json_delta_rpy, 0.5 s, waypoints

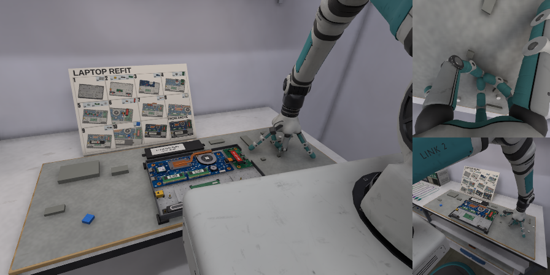R 608 -258 17, 0 0 -100, 90 -43 1, 7, tips 0 -11 132, 112 -37 130, 7 9 133, -7 9 133, -110 -36 131. Base. Camera -2 248 501, 81 -27 -52, -29 -96 5

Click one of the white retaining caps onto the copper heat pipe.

{"arm": {"position": {"x": -0.2, "y": 0.0, "z": 0.6}, "grip": 0.02, "thumb": {"thumb_x": 0.0, "thumb_y": 1.3, "thumb_z": -1.3}, "index": {"index_x": -8.7, "index_y": 3.5, "index_z": 7.0}, "middle": {"middle_x": -1.4, "middle_y": -1.2, "middle_z": -1.5}, "ring": {"ring_x": 1.0, "ring_y": -1.0, "ring_z": -1.3}, "little": {"little_x": 3.2, "little_y": 1.5, "little_z": 3.1}}, "base": {"forward": 0.0, "left": -0.2, "turn_left": 0.0}}
